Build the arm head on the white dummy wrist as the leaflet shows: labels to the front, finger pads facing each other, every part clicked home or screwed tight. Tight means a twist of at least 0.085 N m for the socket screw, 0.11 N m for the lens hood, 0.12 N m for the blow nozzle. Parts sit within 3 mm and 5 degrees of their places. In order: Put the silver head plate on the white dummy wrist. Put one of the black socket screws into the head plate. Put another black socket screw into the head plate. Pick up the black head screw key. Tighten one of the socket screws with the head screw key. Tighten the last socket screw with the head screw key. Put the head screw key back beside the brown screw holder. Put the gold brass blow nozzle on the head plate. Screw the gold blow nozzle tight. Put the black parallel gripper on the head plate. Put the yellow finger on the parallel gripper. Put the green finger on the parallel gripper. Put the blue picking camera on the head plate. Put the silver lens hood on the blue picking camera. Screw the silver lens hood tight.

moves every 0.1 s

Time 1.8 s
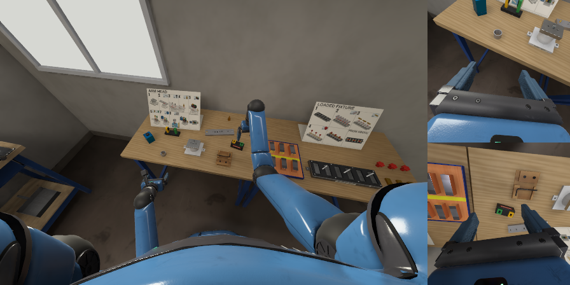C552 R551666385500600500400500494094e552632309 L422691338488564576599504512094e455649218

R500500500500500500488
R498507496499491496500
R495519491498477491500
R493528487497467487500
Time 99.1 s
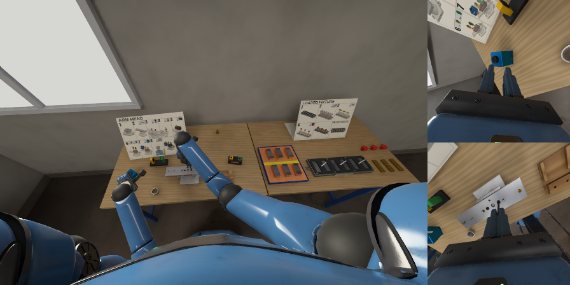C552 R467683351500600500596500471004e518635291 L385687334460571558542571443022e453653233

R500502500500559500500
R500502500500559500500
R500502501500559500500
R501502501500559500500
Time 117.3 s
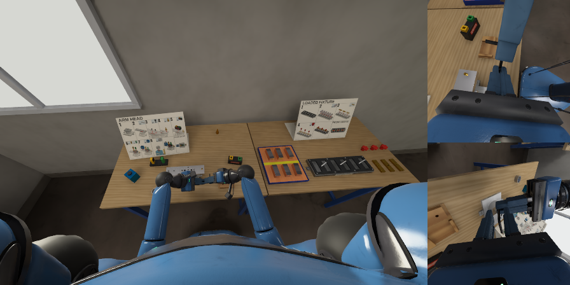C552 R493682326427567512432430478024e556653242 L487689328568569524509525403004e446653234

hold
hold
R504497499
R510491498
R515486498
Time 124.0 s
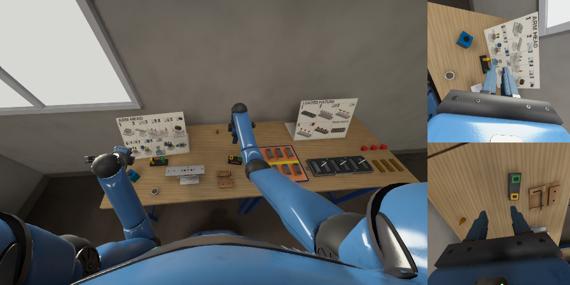C552 R534676392500600500499500400050e545627313 L399641341469572562533447578015e442653251

L459504480486521528500
L468503485488516521500
L482502492493509512500
hold
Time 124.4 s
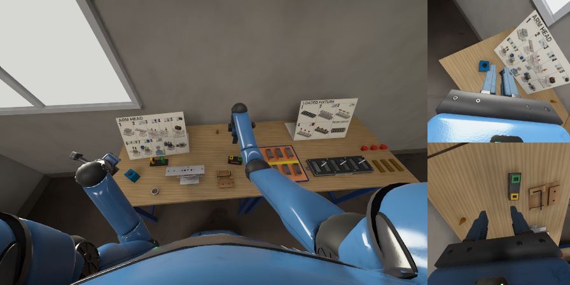C552 R534676392500600500499500400050e545627313 L385643334461571559565475572015e442653249

L500500500499500501500
hold
hold
B502501500
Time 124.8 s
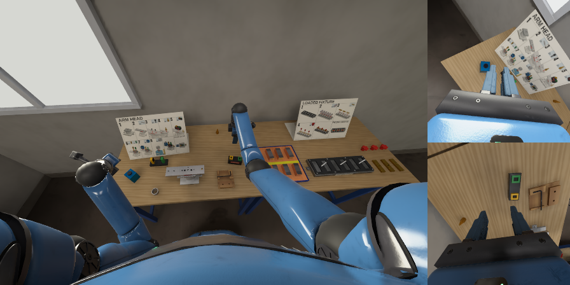C552 R534676392500600500499500400050e545627313 L385643334461571559565476572015e442653250

B507502500
B512504500
B516507500
B520509500
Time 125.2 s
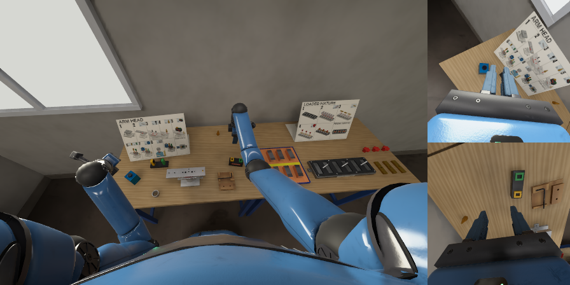C552 R534675392500600500499500400050e544627314 L385642335461571559565476572015e441653250

B525509499
B528510499
B530512500
B531513500
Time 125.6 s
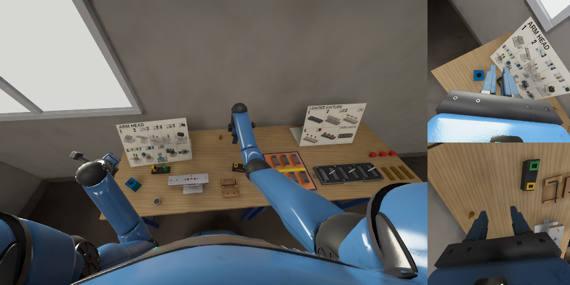C552 R534676392500600500499500400050e544627315 L385643334461571558565476572015e441653251

B533513499
B534513499
B534514500
B533513500
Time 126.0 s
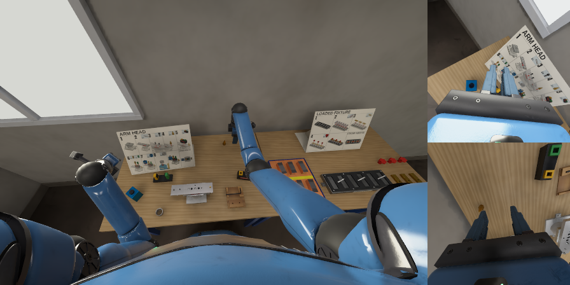C552 R534676392500600500499500400050e545627313 L385643334461571558565476572015e442653250

B532512500
B530512500
B527511500
B524509499
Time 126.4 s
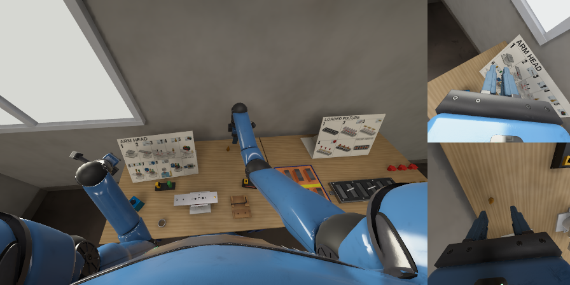C552 R534676392500600500499500400050e545627313 L385643334461571558565476572015e442653249

B520508500
B515506500
B511504500
B507503500
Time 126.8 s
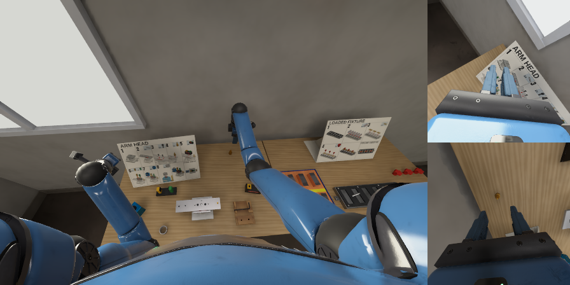C552 R534676392500600500499500400050e545627312 L385643334461571558565476572015e442653249

hold
hold
hold
hold
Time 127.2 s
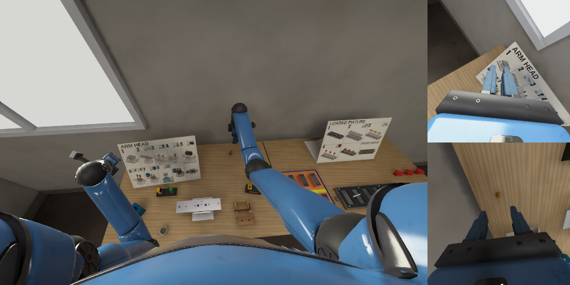C552 R534676392500600500499500400050e545627313 L385643334461571558565476572015e442653250

hold
hold
R500501500 L500501500
R500506500e500506500 L500506500e500506500
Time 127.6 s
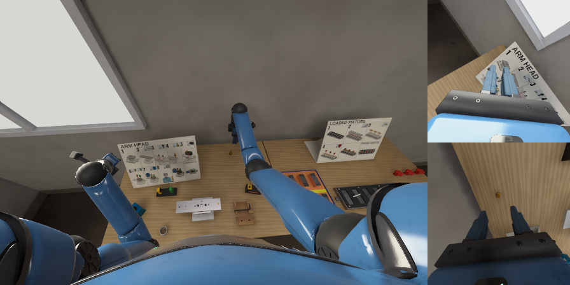C552 R534676392500600500499500400050e545627313 L385643334461571558565476572015e442653249

R500513499e500514500 L500514499e500515501
R500520499e500520500 L500521499e500520500
R500526500e500521500 L500525500e502521497
R500525501e500520500 L500524501e502521497
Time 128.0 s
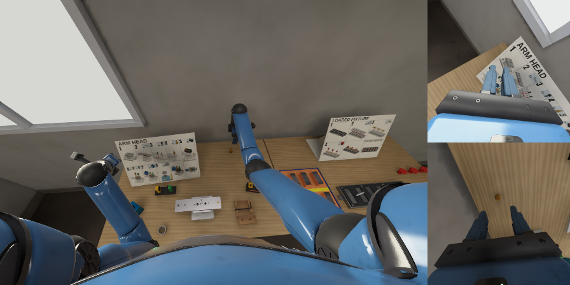C552 R534677392500600500499500400050e545628313 L385644334461571558565476572015e442654249

R500521500e500520500 L500521500e500520500
R500518500e500520500 L500519499e500520500
R500519500e500520500 L500519499e500520500
R500519500e500520500 L500519500e500520501
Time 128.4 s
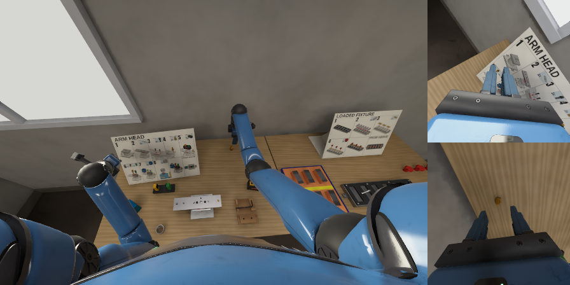C552 R534677392500600500499500400050e545628313 L385644334461571558565476572015e443654248

R500517500e500520500 L500517500e499520502
R500512500e500519500 L500512500e497519504
hold
hold
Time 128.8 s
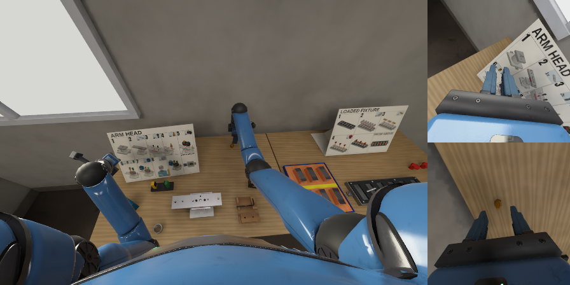C552 R534675392500600500499500400050e545627313 L385642334461571558565476572015e442653250

hold
hold
hold
R499509501
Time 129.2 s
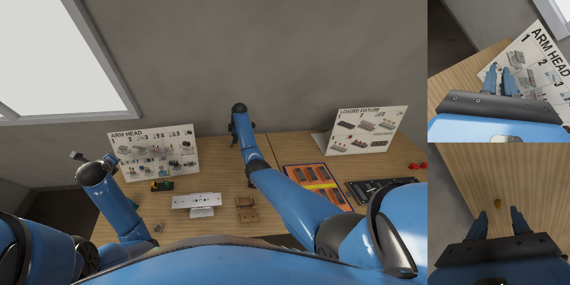C552 R534676392500600500499500400050e545627313 L385642334461571559565476572015e442653250

R499517502
R499517502
R499512501
R499507500
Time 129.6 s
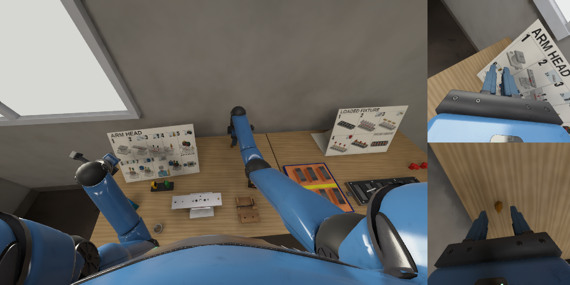C552 R533682393500600500499500400050e545627313 L385643334461571558565476572015e442653250

R499504500
hold
hold
hold
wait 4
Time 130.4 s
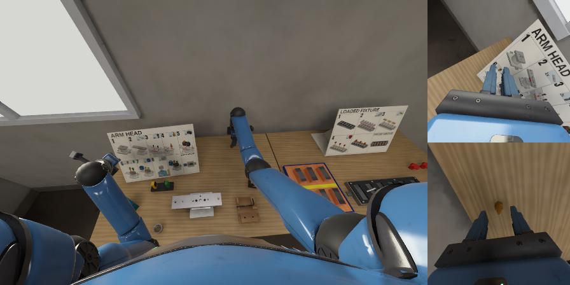C552 R533683393500600500499500400050e544627314 L385643334461571558565476572015e442653250

R499509500
R499518500
R499521500
R499521501
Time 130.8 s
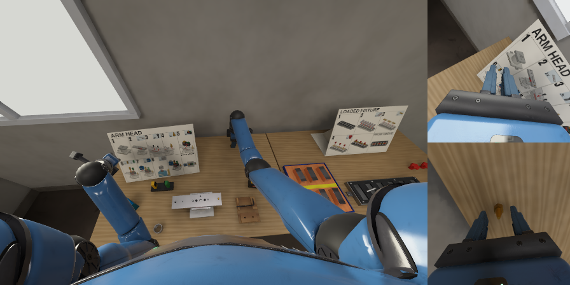C552 R533690393500600500499500400050e544626314 L385643334461571558565476572015e442653250

R500520500500499500500
R500517500
R500509500
R500502500
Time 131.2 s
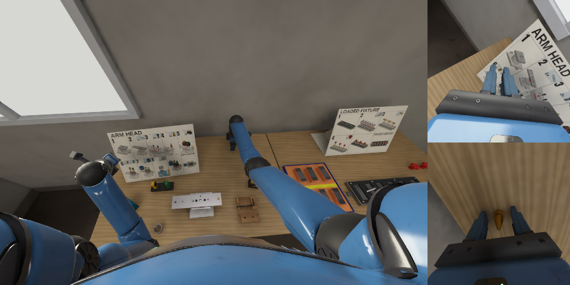C552 R533697393500600500500500400050e544625315 L385643334461571558565476572015e442653250

hold
R500500500500500500460
R500500500500500500460
R500499500500500500460
hold
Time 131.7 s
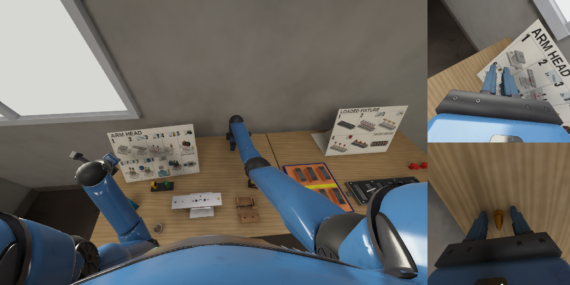C552 R533697393500600500500500400046e544625315 L385643334461571558565476572015e442653250

hold
R500500500500500500469
hold
hold
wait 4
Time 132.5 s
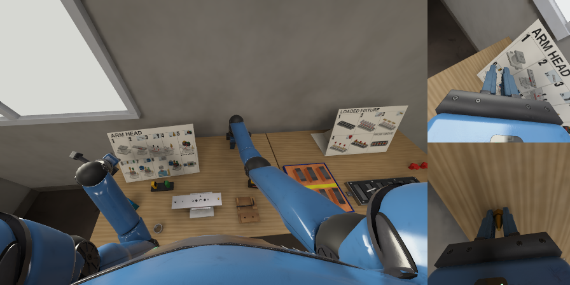C552 R533697393500600500500500400021e544625315 L385643334461571558565476572015e442653250

R500495500
R500490499
R500484500
R500480500
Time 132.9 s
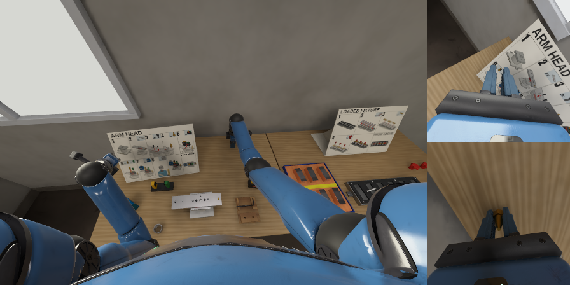C552 R533694393500600500500500400021e544626314 L385643334461571558565476572015e442653250

R500481500
R500486499
R500493499
hold
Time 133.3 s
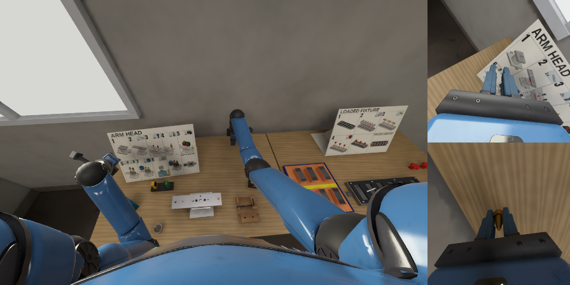C552 R533687393500600500500500400021e544626314 L385643334461571558565476572015e442653250

hold
hold
R500499500
R500495500e500497499 L500496500e500496500
R500488500e500489499 L500488500e500489500
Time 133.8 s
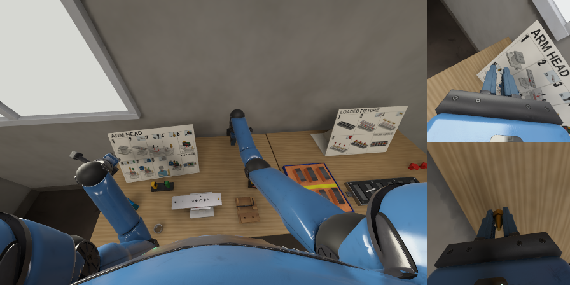C552 R533686393500600500500500400021e544627314 L385642334461571558565476572015e442654250

R500480500e500482499 L500480499e500482500
R500474500e500480499 L501475499e499479502
R500475499e500480499 L501476499e498479502
R500478499e500481499 L500478500e499480501
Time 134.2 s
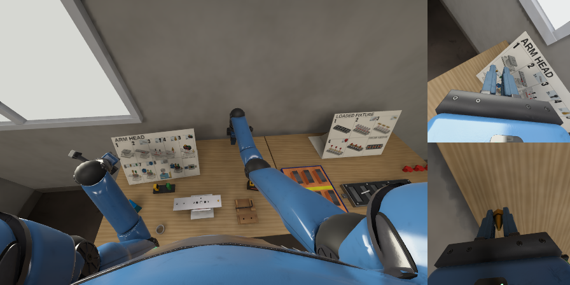C552 R533685393500600500500500400021e544627314 L385641334461571558565476572015e441654251

R500480500e500481499 L499480500e500480500
R500480500e500481500 L500480500e500480500
R500481500e500481499 L500481500e500480499
R500480500e500481499 L500480499e500480499
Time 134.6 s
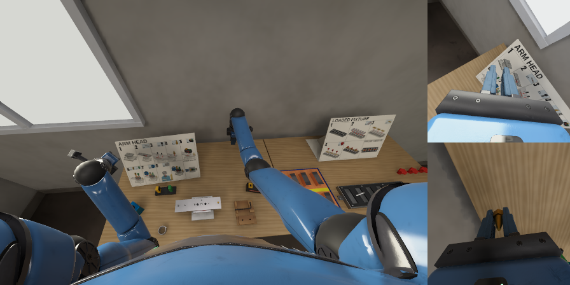C552 R533685393500600500500500400021e544626314 L385641334461571558565476572015e441653251

R500482500e500481499 L500482499e501480498
R500487500e500481499 L500487499e503481495
R500494499e500489499 Le503489496
L500499500
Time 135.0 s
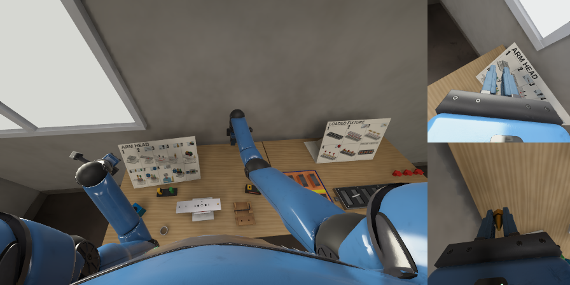C552 R533687393500600500500500400021e544626314 L385643334461571558565476572015e442653250

R500500500
hold
hold
R496500488506491501500
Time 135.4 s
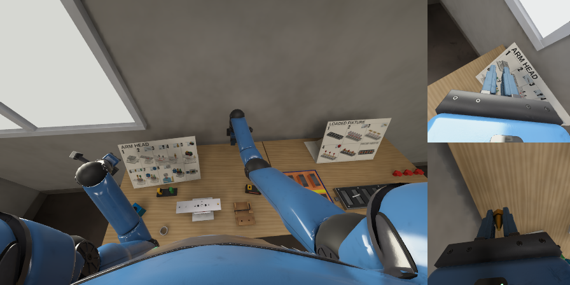C552 R533687393500600501502501400021e544626314 L385643334461571558565476572015e442653249

R492500475512482501500
R489501464516476500500
R487500459518472500500
R485501456519470498500
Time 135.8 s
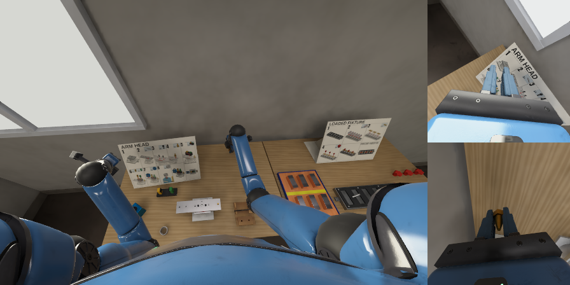C552 R527687377495597525538525411021e546644290 L385643334461571558565476572015e442653250

R484501456520469497500
R484501456521469496500
R485500456522470495500
R485500454518471493500
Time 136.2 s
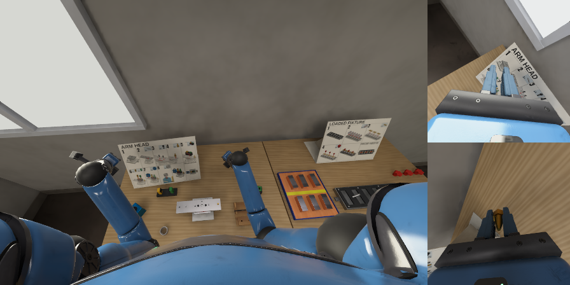C552 R521687360487587547571542443021e551653258 L385643334461571558565476572015e442653249

R484501452512471491500
R485503450501471488500
R486504449491471486500
R486505449486470484500
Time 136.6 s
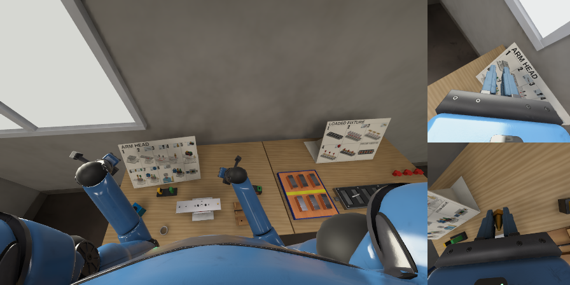C552 R514688339481588543594530481021e557653242 L385642334461571559565476572015e442653250

R487505448485470484500
R488504447485469484500
R489504447485469485500
R489504449485470486500
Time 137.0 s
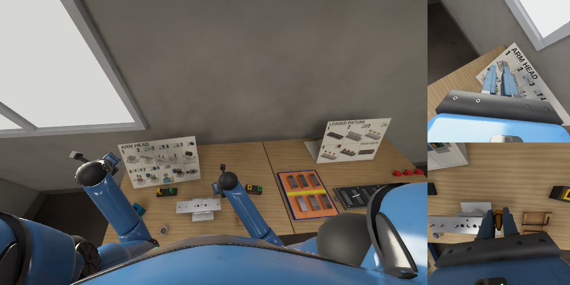C552 R509691313492599513596504528021e559653242 L385643334461571558565476572015e442653250

R490505453486471487500
R494509468490480491500
R498513487
R500511497
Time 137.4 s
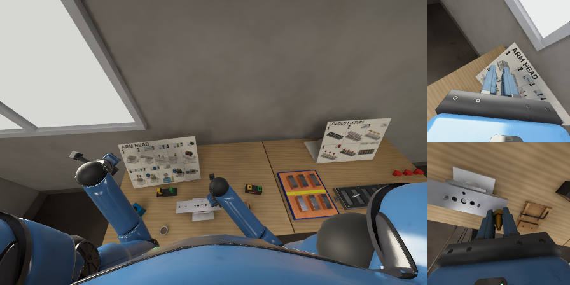C552 R506695302500600501587499550021e559653244 L385643334461571558565476572015e442653250

R500507499
R500503500
R500501500
hold
hold
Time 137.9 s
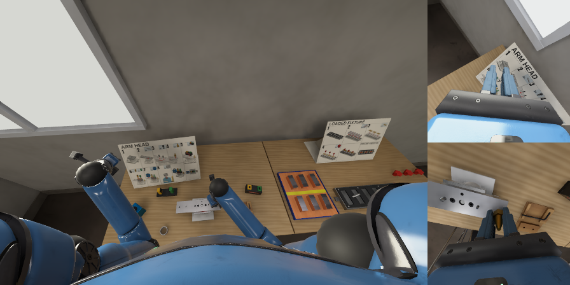C552 R506697302500600501587499549021e559653244 L385643334461571558565476572015e442653250

hold
hold
hold
R501500499499500500500
R501501499
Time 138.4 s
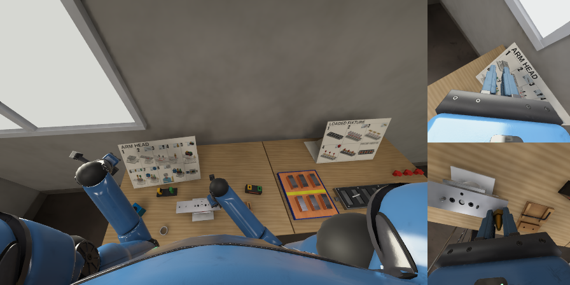C552 R506697302500600500587500549021e559653244 L385643334461571558565476572015e442653250

R501501499
R500501499
R500503500
R500505500
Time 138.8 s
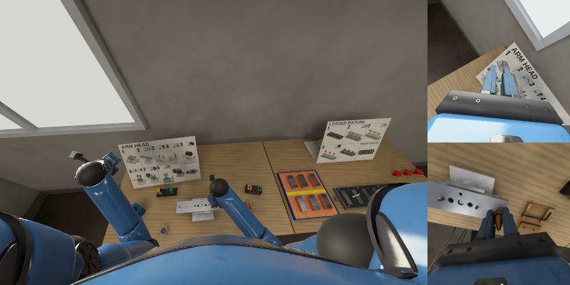C552 R506698302500600500587500549021e559653244 L385643334461571558565476572015e442653250

R500506500
R500506500
hold
hold
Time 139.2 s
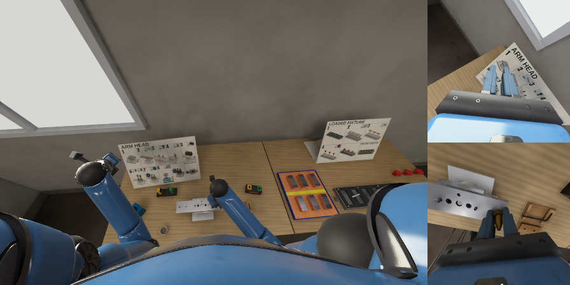C552 R506699302500600500587500549021e559653244 L385642334461571559565476572015e442653250

hold
R500503500500523501500
R500503500500546501500
R500503500500555500500
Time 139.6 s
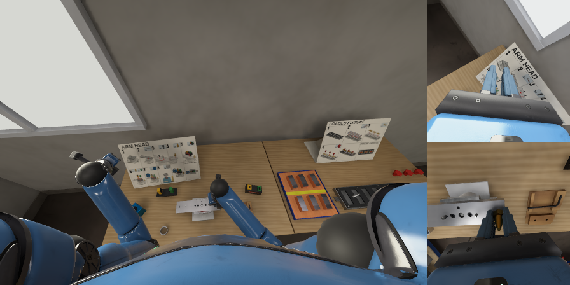C552 R507699302500600500600500508021e560653243 L385643334461571558565476572015e442653250

R500503500501556500500
R500503500501556500500
R500503500501556500500
R500503500501556500500
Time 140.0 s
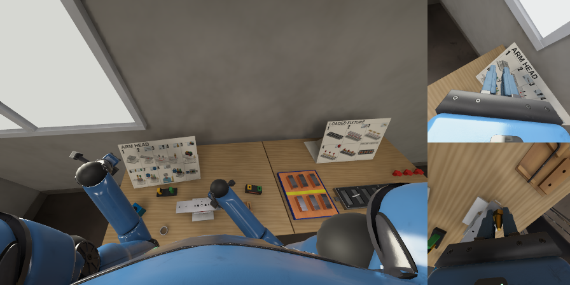C552 R507699302500600500572500431021e560653243 L385643334461571558565476572015e442653250

R500503499501556500500
R500503499501556500500
R500503499500556500500
R499503499500556500500
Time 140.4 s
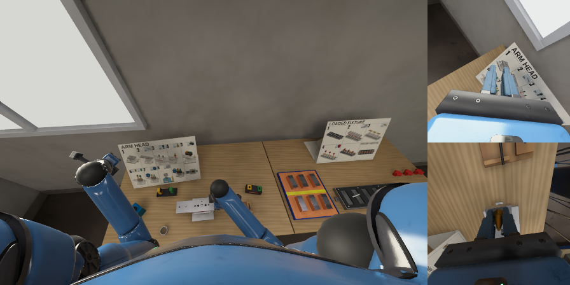C552 R507699302501600500497500400021e560653243 L385643334461571558565476572015e442653250

R499503499501556500500
R499503499501556500500
R499503500500556500500
R499503500500556500500
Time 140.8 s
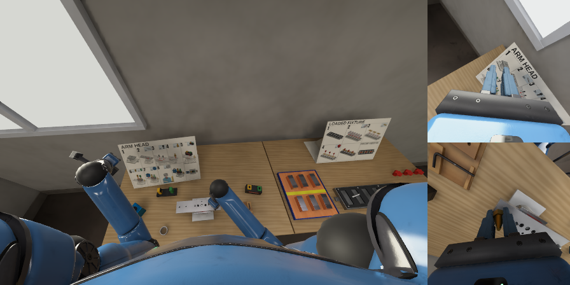C552 R507700302501600500424501436021e560653243 L385642334461571559565476572015e442653250

R499503500501556500500
R499503500501556500500
R499503500501556500500
R499503500501556500500
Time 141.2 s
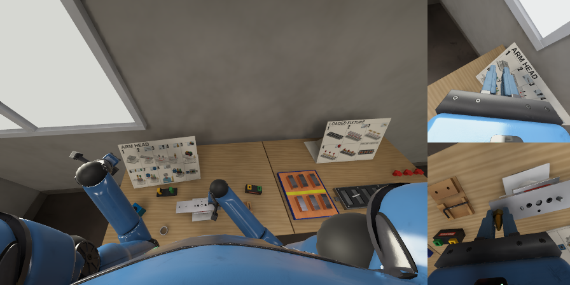C552 R506700301501600500401501514021e559653243 L385642334461571558565476572015e441653250

R499503500501556500500
R499503500501556500500
R499503500500556500500
R499503500500556500500
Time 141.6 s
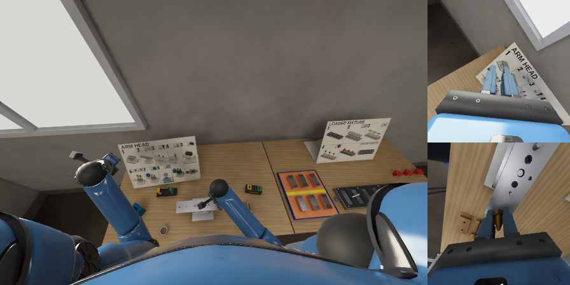C552 R506700302500600500444500583021e559653243 L385642334461571559565476572015e442653250

R499503500500557500500
R499503500500556500500
R500503500500556500500
R500503500500556500500
